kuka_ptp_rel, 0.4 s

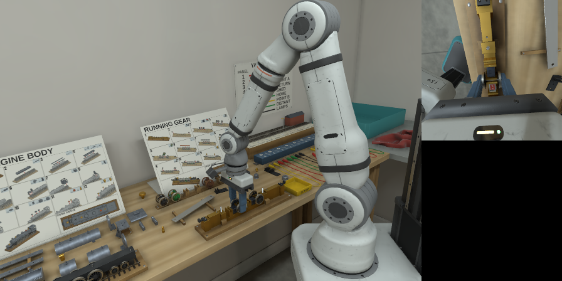R joints 35 9 140 0 31 -74, 323 -182 904, 0 0 -100, 63 -78 0, 38. Torso joints 466. Base. Camera 289 590 1403, 13 -94 -33, -99 -11 -9

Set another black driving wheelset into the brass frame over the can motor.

PTP_REL {A1 0.00, A2 0.05, A3 0.00, A4 0.00, A5 -0.07, A6 0.50}
GRIP(52.7)
